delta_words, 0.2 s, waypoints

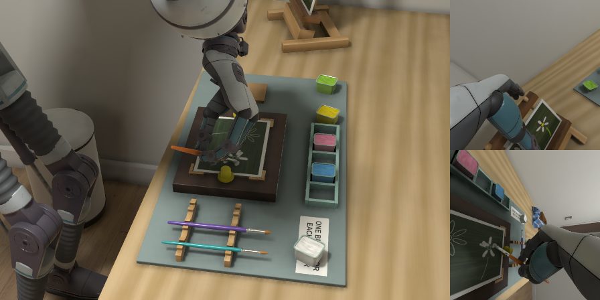R -36 684 850, -50 76 -41, 63 1 -77, 3, tips 22 44 153, 33 68 155, 9 68 154. L 233 559 1443, 0 100 0, -96 0 29, 119, tips 21 13 152, 30 -130 154, 6 -130 154. Camera 781, -1 63 78, 100 1 0

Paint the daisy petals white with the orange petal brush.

R left 1 up 1 away 4 tipaway 0 close 3t502516495i498491497m499492496 L right 0
